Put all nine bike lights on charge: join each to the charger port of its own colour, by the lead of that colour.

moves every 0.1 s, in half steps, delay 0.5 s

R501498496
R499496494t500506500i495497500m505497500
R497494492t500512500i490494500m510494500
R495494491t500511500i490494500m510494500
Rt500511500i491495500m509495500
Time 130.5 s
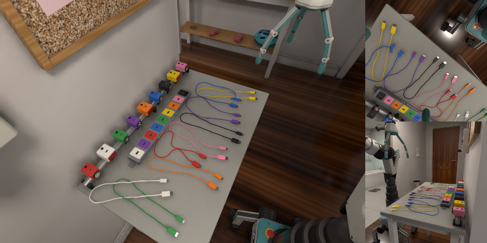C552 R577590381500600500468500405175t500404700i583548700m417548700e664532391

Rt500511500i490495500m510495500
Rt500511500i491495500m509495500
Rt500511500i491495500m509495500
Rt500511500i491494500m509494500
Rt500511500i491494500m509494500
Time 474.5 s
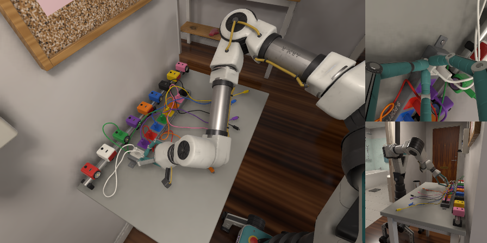C552 R460662336439572533437431535003t500498698i510505699m489505699e539574387

R489490506t500499500i501502500m499502500
R487490506500500498500t500499499i501503499m499502499
R487488506497500494500t500500499i502503500m498502500
R485488508494500485500t500494500i503503500m497503500
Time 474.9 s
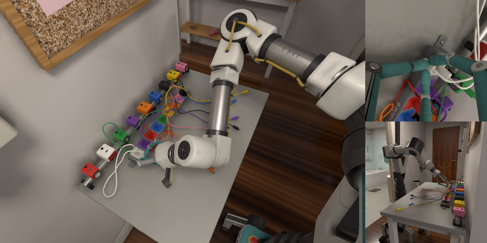C552 R459662336439572533437431535004t500498698i510504699m489505699e539574387

R483488509489500477500t500494500
R481490509484500472500t500495500i500501500m500501500e510456503
R483492507484500470500t500498500i499500500m502499500
R486492504487500478500
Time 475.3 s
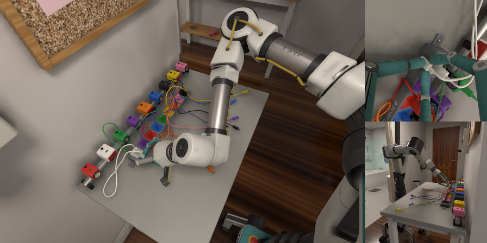C552 R458661336440573532436432535013t500491699i512506699m486507699e539572388

Rt500502500
Rt500504500
Rt500501500i498499500m502499500
Rt500500499i496498500m504498500
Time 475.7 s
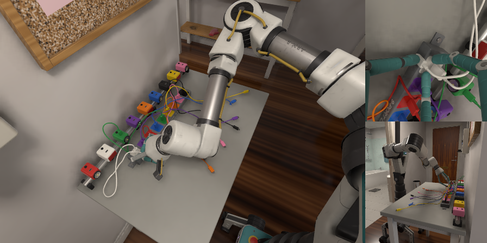C552 R457660338450582527428443539022t500481699i514508699m485509699e540568388

Ri496498500
Ri496497500m504498500
Rt500501500i496497500m503498500
Rt500500501i496497500m503498500
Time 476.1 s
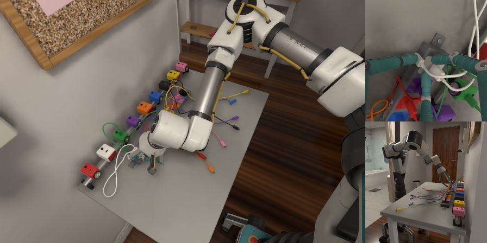C552 R456660338456587524424450541022t500479700i513508699m486508699e541564387

Rt500500501i496498500m503498500
Rt500501499i496498500m503498500
Rt500501499m504498500
Rm504498500
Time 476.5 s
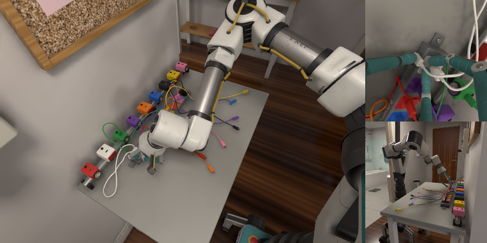C552 R456660338456587524424450541015t500478699i508505699m491505699e541564387

Rt500509498i491495496m509496496
hold
Rt500509498i490496496m508497496
hold
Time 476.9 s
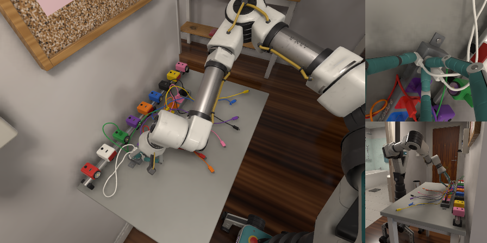C552 R456660338456587524424450541011t500477700i505502700m494503699e541564387

hold
hold
hold
hold
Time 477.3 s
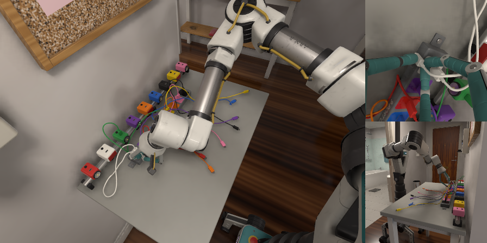C552 R456660338456587523424450541006t500480699i504500699m495501699e541564387

R500498498
R502498498
hold
R502498498
R502498498
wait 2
R505480495500500498500
R507458493497500496500
R506428489495500491500
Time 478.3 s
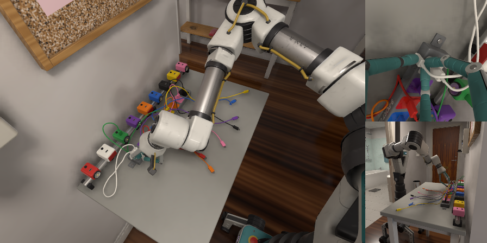C552 R456660338456587524424450541006t500481699i504500699m495501699e541564387

R504406485494500487500
R496388484492500485500t500506498i489495495m510496496
R488380484491500483500t500507498i488494495m511495496e509420480
R469382484491500481500t500508498i486494494m513494495e496428470
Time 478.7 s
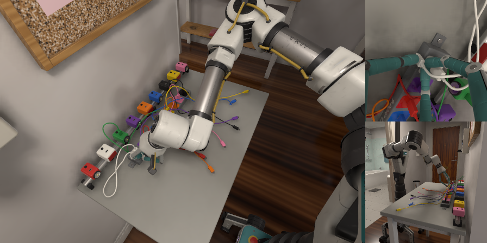C552 R456659338457587523424451542006t500481699i504501699m495501699e541564388

R451390485491500481500t500509497i485493493m514494494e478442459
R424424493489500481500t500510497i484492493m515493494e457474454
R404462504489500481500t500511497i482491492m517492493e442500450
R401510514489500483500t500512496i481491491m518491492e435528453
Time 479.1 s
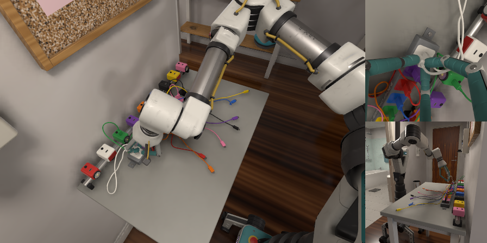C552 R457644336463591520420458543005t500483698i504500699m495501699e543555387

R414544521492500485500t500513496i480490490m519491491
R438560519t500514495i478489489m521490490
R464558513t500515495i477488488m522489489
R484538504500500500500t500516495i476487488m523488489
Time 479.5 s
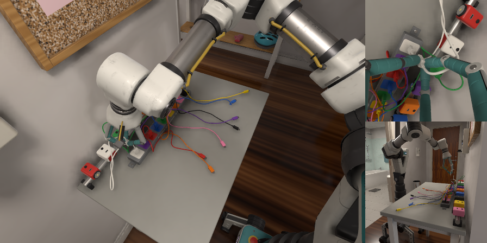C552 R448627334473595515416470546004t500484698i503500699m495501699e540544381

R496518501t500516494i475487487m524488488
Rt500517494i473486486m526487487
Rt500519493i472485485m527486486
Ri471485484m528485485
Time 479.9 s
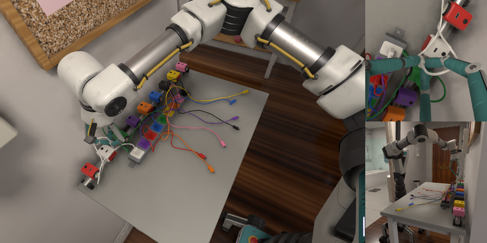C552 R435635337482598510414479547003t500484698i503500699m496501699e529550373

Rt500520492i470484483m529485484
R498496498t500521492i469483482m530484483
R494496499500500502500t500522491i467482481m532483482
R488496500t500523491i466482480m533483481
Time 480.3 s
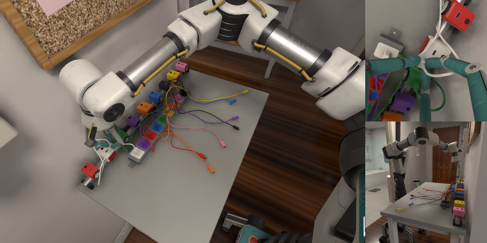C552 R433638337482598510414479547002t500485698i503500699m496501699e528553372

R482498501501502504500t500524491i465481479m534482480
R478500501501502504500t500525490i464480478m535481479
R476504501501502506500t500526490i463480477m536481478
R478510501t500527489i462479476m537480477
R480514501501502506500t500528488i461478475m538479476
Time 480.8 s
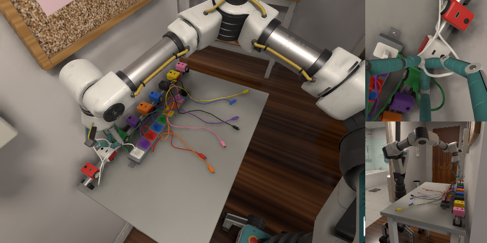C552 R433638337481598510414479547002t500485697i503500699m496501699e528553372

R484518500499502506500
R490520499499502506500e496512501
R494518499
R497514496501500504500
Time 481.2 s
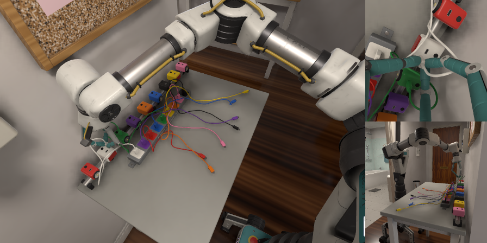C552 R429638338479597510415477548001t500486697i503501699m496501699e526555371

R499512496
R502508500
R500506502
R500504500
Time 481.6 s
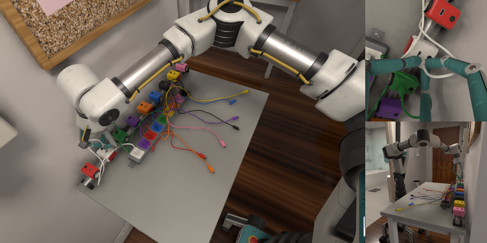C552 R426642338477597510416475549001t500486697i502501699m496501699e525557371

R500504498
R500504498t500527489
R500504498
hold
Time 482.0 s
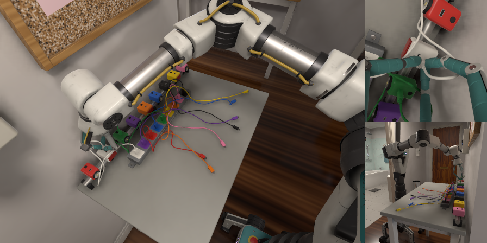C552 R425644338475596510417473549001t500486697i502501699m496501699e525558371

hold
R502504498t500535483i452473465m547474466
R503506495t500537482i450472462m549473464
R505508495t500537482m550472463
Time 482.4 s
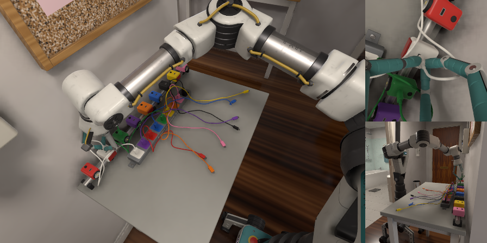C552 R425645339475596510417473549001t500486697i502501699m496501699e525558371

R505512495m550472463
R507518495
R507522495
R509522495
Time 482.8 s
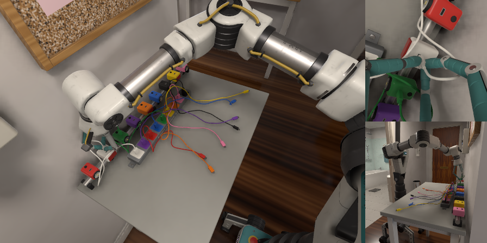C552 R425645339475596510417473549001t500487696i502501699m496501698e525558371

R507522495
hold
hold
Rt500534484
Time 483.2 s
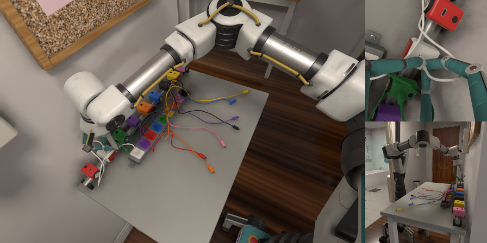C552 R426646339474596510417473549000t500488696i502502699m496502698e525559371

hold
Ri450469461
hold
R504510497t500531487i454472467m545473468
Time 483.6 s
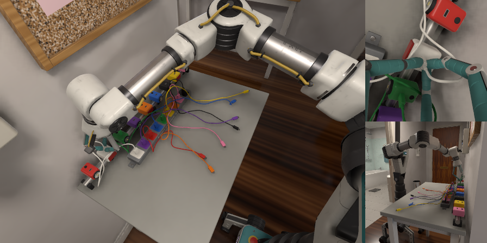C552 R426647338474596510417472549000t500489695i502503699m496503699e525560372

R500500498t500517495i475484484m525485485
R498496498t500500503i502500498m499500498
R498496498t500495504i512506501m489505501
Rt500495503
R500496498t500496502i509504502m492504502
R501490496i503501500
R501482496t500500499
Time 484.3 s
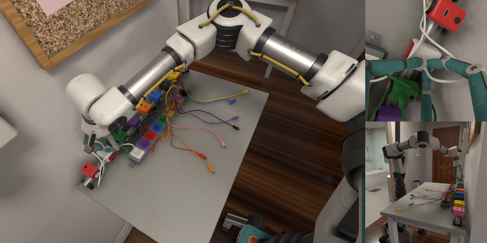C552 R426647338474596510417473549001t500488696i503503699m496503698e525560372

R503472495t500501499
R505460495e504478497
R516448498t500498500i502501500m498501500e513470504
R529440504e527466516
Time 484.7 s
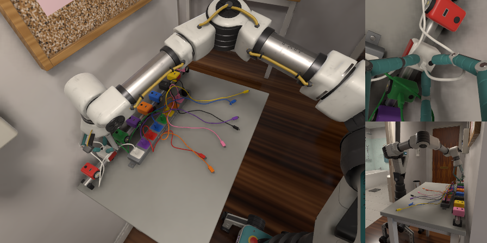C552 R426647339475596510417473549022t500482700i514509700m485508700e525560371

R553438517e546464536
R577442531e566466553
R597450544500500498500e584468565
R608458551497496494500
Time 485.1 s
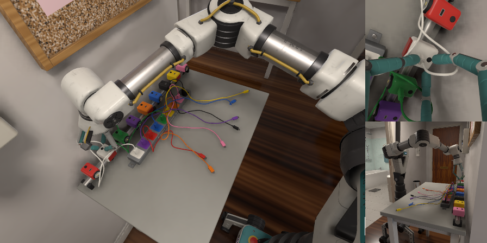C552 R426641338475596510417473549023t500482699i515509700m485509700e526556372

R613468554494492489500
R611474557491486483500
R609480557491484479500
R605484557491482477500e575502542
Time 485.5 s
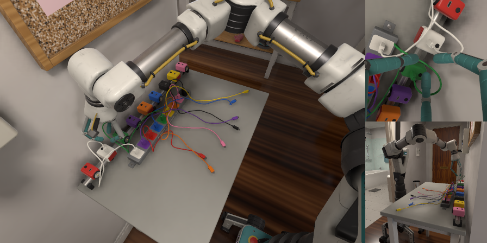C552 R435632342475596510417473549026t500480699i517509700m483510700e533551377

R603488556490480475500e572502536
R603490556492480473500
R603492556492480473500
R603494556492480473500
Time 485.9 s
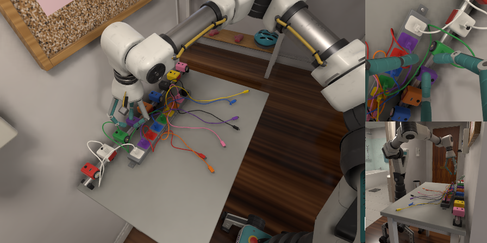C552 R454627352480598505413480545026t500480699i516509700m483510700e549548388

R603498556492480473500
R603500556494480473500e555512520
R603500556496480472500e553508517
R603502556496480472500e549512515
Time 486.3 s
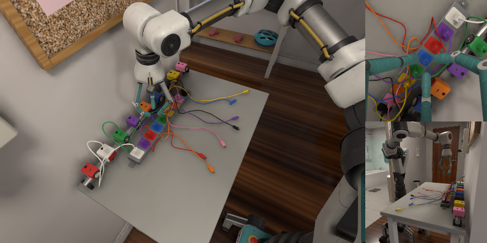C552 R475625363495600498406496534026t500480699i516509700m483510700e565548397

R601504556496480472500e549516515
R601506556498480474500e546516513
R603508556498480474500
R603512554500478474500
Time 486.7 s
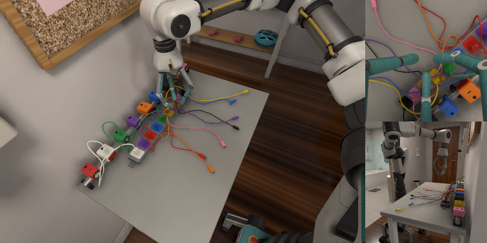C552 R492625372509599494403510523026t500480699i516509700m483510700e572550400

R603514554500480472500e544518510
R601516554500480472500e541502504
R601518554502480473500e541504504
R601520554502480473500e547512505
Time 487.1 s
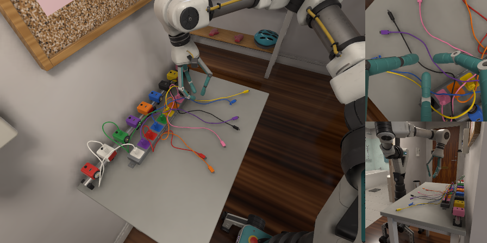C552 R510626382525597494404525512026t500480699i516509700m483510700e581552403

R601524552504478473500e546526508
R601528554504480473500e546532508
R599532552504480473500e545528506
R599536552504480473500e543516502
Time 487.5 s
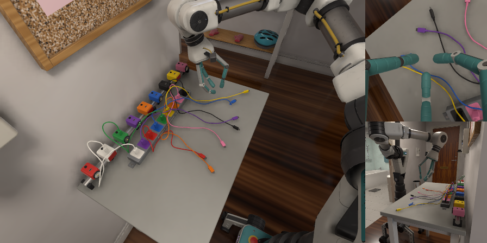C552 R528629393540592498408540500026t500480699i516509700m483510700e590555405

R594544551506480473500e536512501
R590550550506480475500e530510500
R581556545507480477500
R570562538507482479500
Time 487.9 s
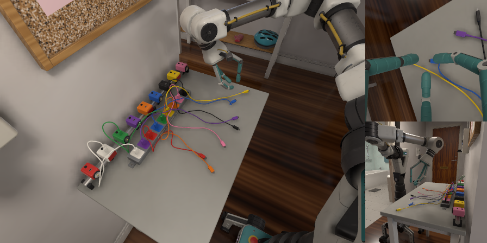C552 R547633403554584505416554490026t500480699i516509700m483510700e598557406

R553560529506488485500
R535554519505492491500
R520538511
R511522504502498498500
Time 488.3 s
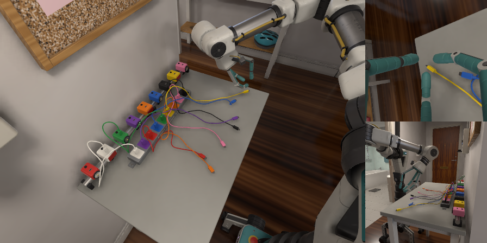C552 R563640413565575514427566483026t500480699i516509700m483510700e604560406

hold
hold
hold
hold
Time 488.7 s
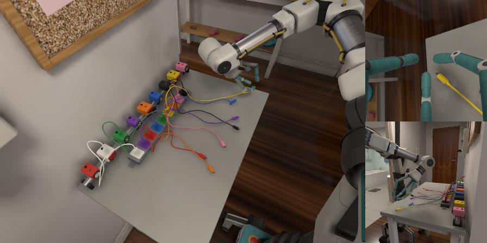C552 R572650419570569521434573480026t500480699i516509700m483510700e607564406

hold
hold
R499496496
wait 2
R490506501t500505500i496498500m504497500
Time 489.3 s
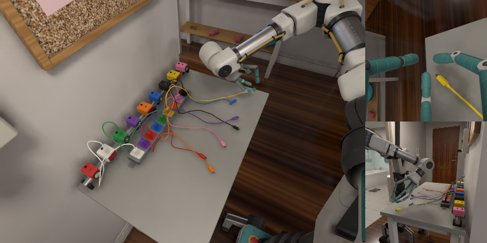C552 R573652420570568522435573480026t500480699i516509700m483510700e607566407

R483516507
R481534509500498500500t500501500i498499500m503499499
R485544506t500505498i493496497m508496497
R492542501t500501500i499500500m501500500
R496530499
R498520498
R500512498
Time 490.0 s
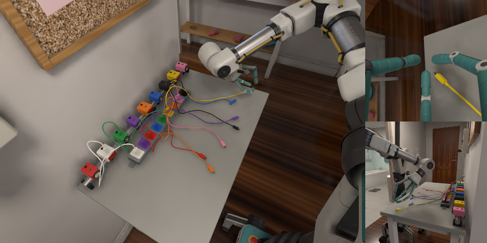C552 R572653420570568522435573480018t500485699i514508700m486508700e605565407

R500506500i501500500m499500500
R501500504
R499498506
R499496506m499501500
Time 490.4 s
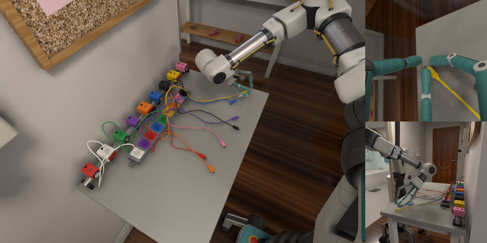C552 R569661421570568522435573479014t500486699i511507699m489507699e600567407

R497498507e506514501
R497498507e504516501
R499500506
R499500506
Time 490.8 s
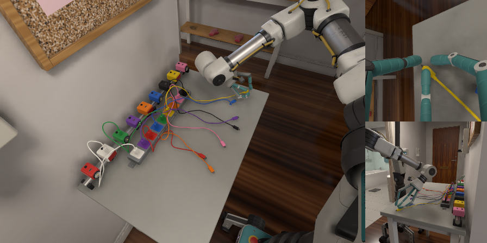C552 R569662422570568522435573479015t500486699i512507699m488506699e599568407

R499502506
R497502507
R499504504
R499504504
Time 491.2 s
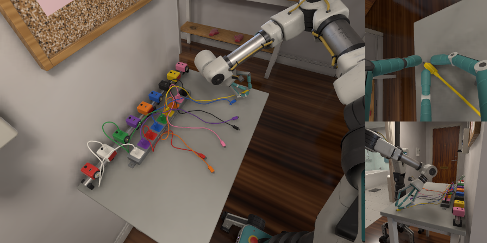C552 R568663424570568522435573479016t500486699i513507699m488507699e600569407

hold
hold
hold
hold
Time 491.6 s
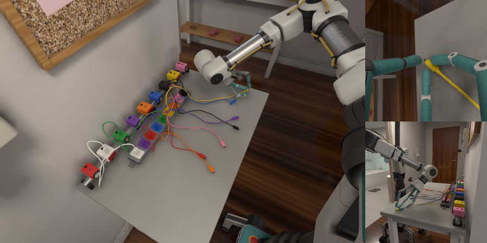C552 R568663425570568522435573479016t500486699i513507699m487507699e599570408

R499494496502498502500
R501490496507498503500t500502500i498499500m502499500
R503484492510500503500t500503499i495497499m504498499
R504482487513500504500t500501500i499499500m501499500
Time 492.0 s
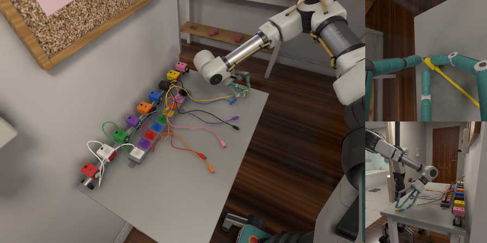C552 R568664426570568522435573479016t500486699i513507699m487507699e599570408

R503484481515500504500
R505488479515500506500
R507494477515500504500
R507498477515500504500
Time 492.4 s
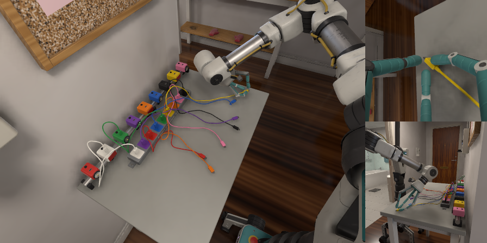C552 R568664426569568524435573479015t500486699i512507699m488507699e599570408

R505502481513500504500
R502504488510500503500
R503506493
R501508496
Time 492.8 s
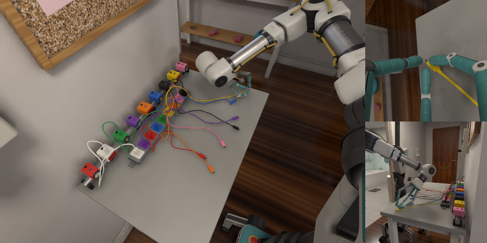C552 R568661424567568530433572486012t500487699i511506699m489506699e602570407

R500506500
R498502502
R499498506
R497496507
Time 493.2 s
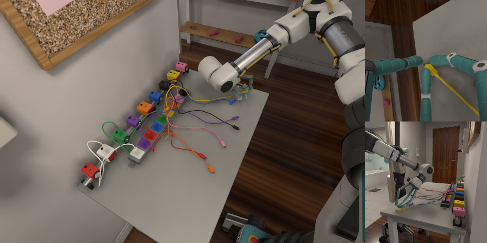C552 R569662422565567535431572491012t500487699i511506699m489506699e603571407

R497496507m500501501
R497498507m500502501
R499500506m500501500
R499500504
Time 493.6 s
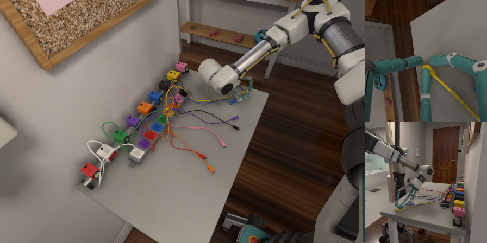C552 R569663422566567535431572492012t500487699i511506699m489505699e602571408

hold
Rm498503501
hold
Rm498504501
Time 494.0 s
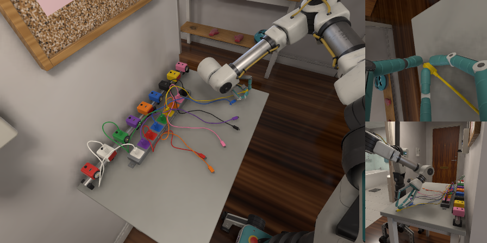C552 R568663423566567535431572492012t500487699i511506699m490505699e602571408

Rm498504502
Rm498505502
hold
hold
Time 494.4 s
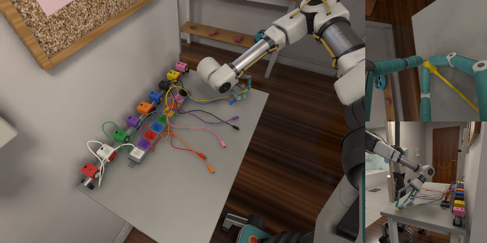C552 R568663424566567535431572492011t500487699i511506699m490504699e601571408

Rm499505501
Rm499506501
hold
Rm500506501
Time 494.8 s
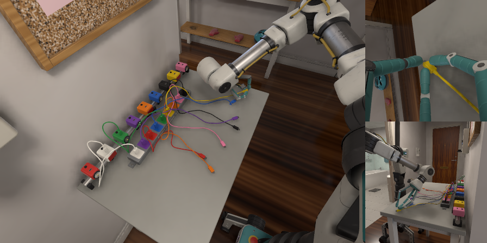C552 R568663424566567535431572492012t500487699i511506699m489505699e601571408

Rm501506501
Rm502506501
hold
Rm504505500
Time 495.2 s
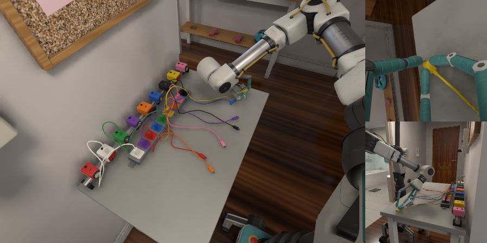C552 R568663424566567535431572492013t500487699i511506699m488505700e601571408

hold
Rm505505499
Rm506505499
hold
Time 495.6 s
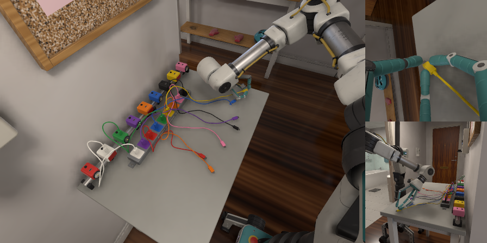C552 R568663424566567535431572492014t500487699i511506699m486506700e601571408

Rm504506500
hold
hold
R500498502492500497500m500507501
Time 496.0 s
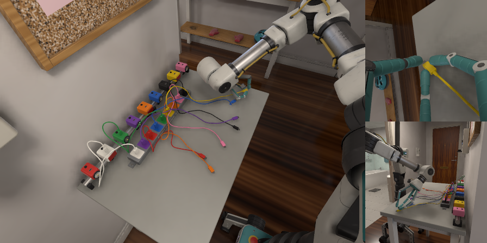C552 R568663424565567535431572492014t500487699i511506699m487506700e601571408

R499498506481500495500m499507502
R497496510473500492500
R496496513469500492500m498507502
R496498513468500490500m496507502
